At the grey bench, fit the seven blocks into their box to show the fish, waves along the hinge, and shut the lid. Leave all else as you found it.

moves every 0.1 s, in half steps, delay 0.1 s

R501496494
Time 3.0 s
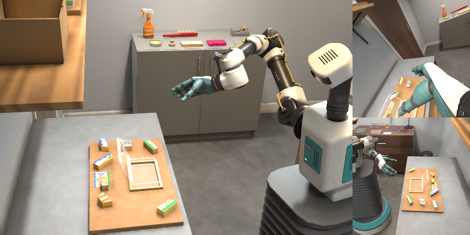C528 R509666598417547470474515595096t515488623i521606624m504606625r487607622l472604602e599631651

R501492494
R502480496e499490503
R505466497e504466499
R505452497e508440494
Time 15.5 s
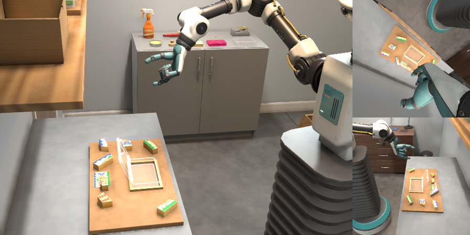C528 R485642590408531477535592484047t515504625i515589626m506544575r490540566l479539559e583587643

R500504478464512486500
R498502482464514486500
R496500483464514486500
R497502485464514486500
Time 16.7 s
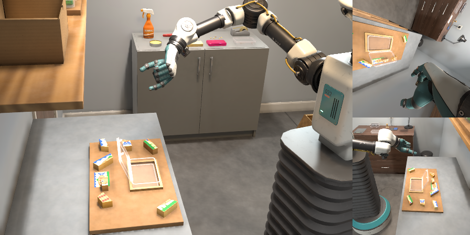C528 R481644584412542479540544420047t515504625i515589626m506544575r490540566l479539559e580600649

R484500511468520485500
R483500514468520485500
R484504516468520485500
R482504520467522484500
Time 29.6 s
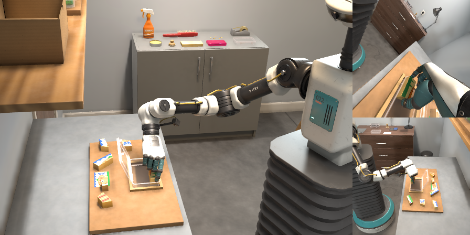C528 R488725555487598484531488406042t514505625i515582626m506544567r490542559l478540553e557682615

Rt499497500i500504500
hold
Rt500499500
Rt500502500
hold
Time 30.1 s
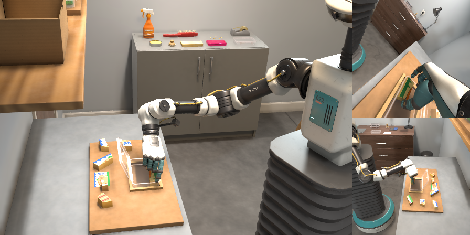C528 R488725555487598484531488406046t514504625i515586626m506544567r490542559l478540553e557682615

hold
Ri500504500m500500503r500500502l500500502
Rt501500500m500500504
hold
Rr500500502l500500501
hold
R503496501r500499501
Rr500499501l501499501
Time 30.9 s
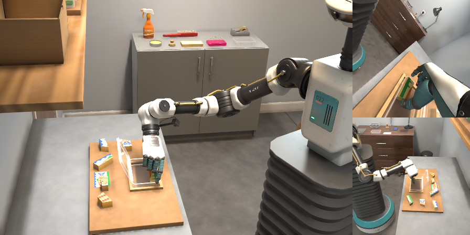C528 R488725555487598484531488406048t515504625i515589626m506544571r490541562l478540556e557682615

hold
Rm500500502r500500502l501499502
Rm500500503r500500502
Rr500500502l500500502
R501490502m500500502r500500502l500500502
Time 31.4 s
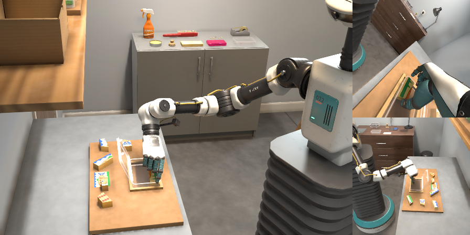C528 R488725555487598484531488406048t515504625i515589626m506544572r490541564l479539558e557682615

R498484504500502500500t500493500i500507500
R496482508500510500500
R494484512500522500500t500495500
R493488515501532502500
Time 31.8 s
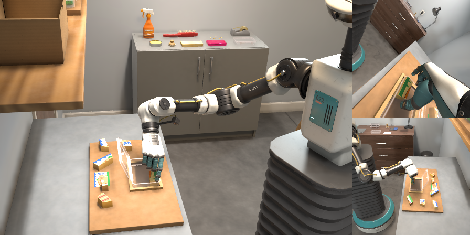C528 R488723556487598484529488405056t515499625i515595626m506544574r490541566l478539560e557680617

R493488515501540502500
R493490515501542502500
R491490516501544502500
R492492517503542501500
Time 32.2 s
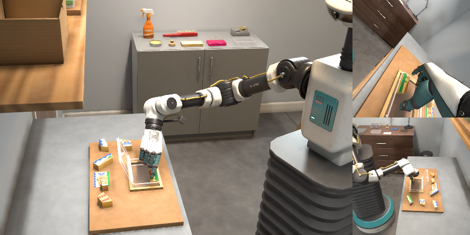C528 R486722559483598488506489401058t515497625i515597626m506544574r490541566l478539560e560675626

R492492517503542501500
R492494517502542499500
R492494517500544500500
R494494519500544500500
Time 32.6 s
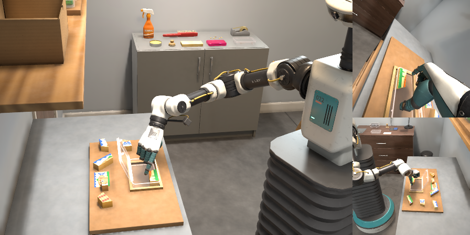C528 R484721563481598495478491403058t515497625i515597626m506544574r490541566l478539560e563668633

R494494519503542501500
R492494520503542501500
R492496520503542501500
R493496522502544499500
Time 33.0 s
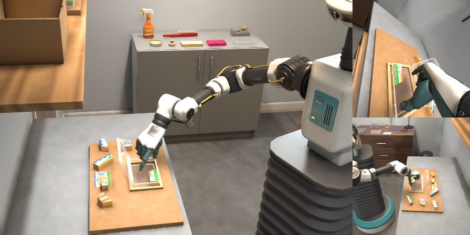C528 R482720568480598501452492413058t515497625i515597626m506544574r490541566l478539560e566664636

R493496522502544499500
R493496522502544499500
R494496523502542499500
R494496523502542499500
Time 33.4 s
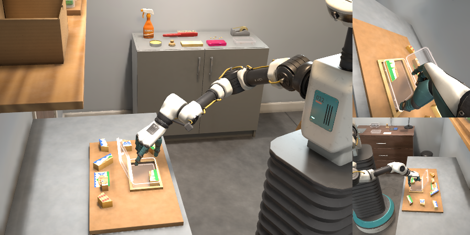C528 R481720573482598508429493430058t515497625i515597626m506544574r490541566l478539560e568666637

R493496525503542501500
R495496525502544499500
R495496525502542499500
R496496527502542499500
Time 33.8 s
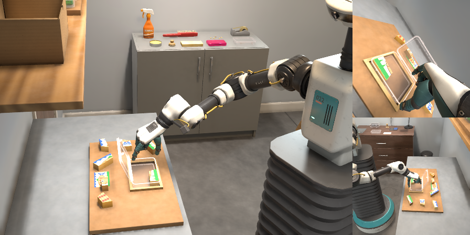C528 R479720578486598513412494453058t515497625i515597626m506544574r490541566l478539560e570672634

R495496528502542499500
R496496529502542499500
R496496529502544499500
R499498530502544499500
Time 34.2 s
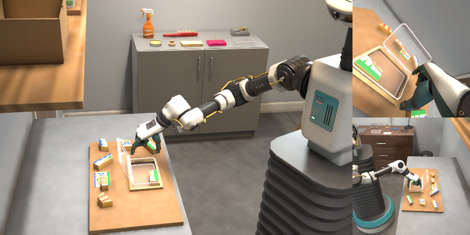C528 R479719584491598517402495479058t515497625i515597626m506544574r490541566l478539560e571678630

R499496530502542499500
R500496532502542499500
R500496532501542497500
R503498532501542497500
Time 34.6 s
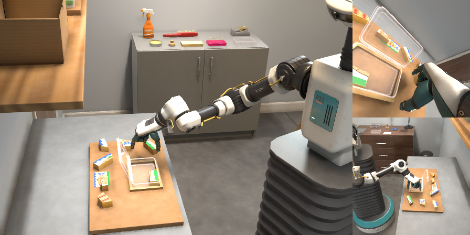C528 R478719590497598519400496507058t515497625i515597626m506544574r490541566l478539560e570684625

R503496532502542499500
R504496534502542499500
R504496534501542497500
R505496535501544497500
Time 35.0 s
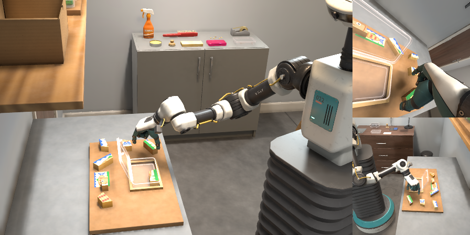C528 R479719597504598519406497535058t515497625i515597626m506544574r490541566l478539560e569687620

R508498536501544497500
R509498538502542499500
R510498536499542498500
R512500535499538498500
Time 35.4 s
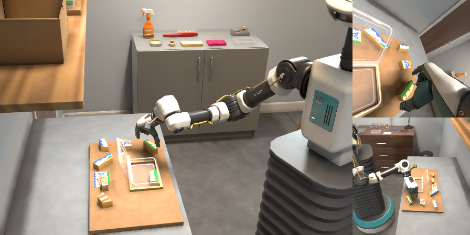C528 R480719604510598516420498560058t515497625i515597626m506544574r490541566l478539560e566688617

R512502531500532500500
R509502520502518499500
hold
hold
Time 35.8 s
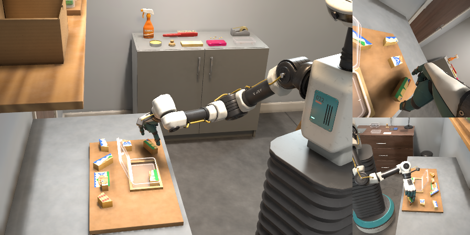C528 R482720610514598513435499576058t515497625i515597626m506544574r490541566l478539560e565686618

hold
R501510497
R501522497
R501530497
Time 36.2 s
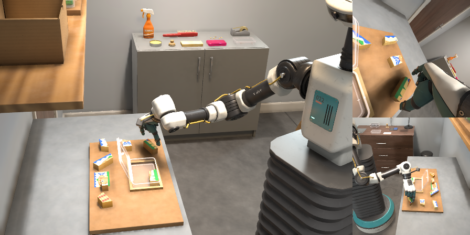C528 R482721610515598514435499576058t515497625i515597626m506544574r490541566l478539560e565687617

R501528497
R501522497
R502514499
R502504499
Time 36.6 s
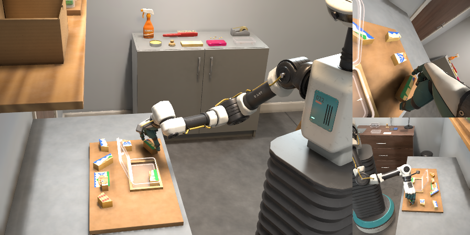C528 R482727610515598514435499576058t515497625i515597626m506544574r490541566l478539560e566690615

hold
hold
Rt500504500i500496500
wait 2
Rt500504500i500497500
Ri500497500
Rt500499500i500501500
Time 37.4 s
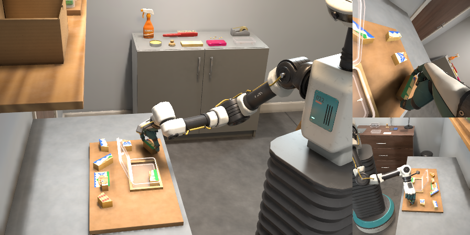C528 R482728610515598514435499576051t515502625i515592626m506544574r490541566l478539560e567690614

Rt500503500i500497500m500500499r500500499l501500499
Rt500505500i500495500m500500497r500500497l501500497
hold
R499494498t500506500i500494500m500500497r500500497l500500497
R499490498t500507500m500500497r500500497l500500498
R496486498m500500497l500501498
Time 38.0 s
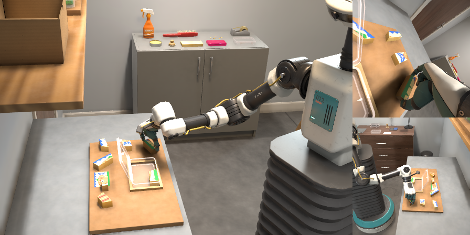C528 R482727610515598514435499576050t515503624i515591625m506544571r490540563l479539557e567690614

R494486499i500494501m500500497r500501498
R493486500
R493488500
R493486500
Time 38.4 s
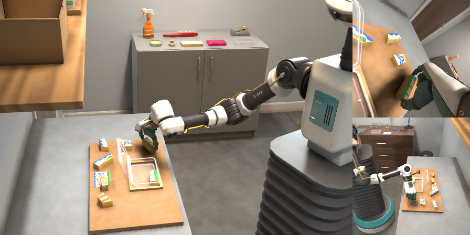C528 R481726610515598513435499576049t515503624i515591625m506544567r490541560l478540555e565690614

R491486501
R490486500
R488488501
R488490501500490500500
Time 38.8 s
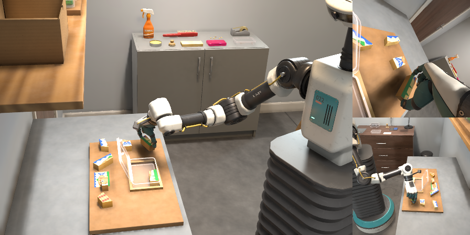C528 R479724610515598514435499576049t515503624i515591626m506544567r490541560l478540555e564689613

R488488501500478500500
R488488501501466502500
R487488499501462502500
R487488499500458500500
